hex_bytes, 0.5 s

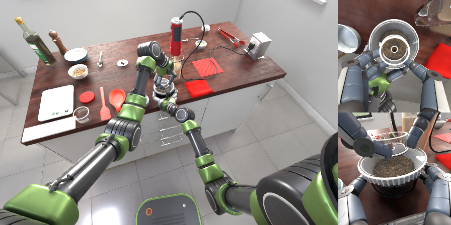R -25 668 587, -12 30 95, 99 -1 13, 99, tips 0 -60 145, 12 56 147, -12 56 147. L -19 607 588, 0 100 0, 87 0 49, 34, tips 0 25 143, 12 -34 146, -12 -18 144. Base. Head -9 56. Camera 697, 0 83 56, 100 0 0

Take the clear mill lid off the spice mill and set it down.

8048007FC8008008005668008008008008108048008008008068058018057ED575E7780081781580080080080082F7E9800800800800800
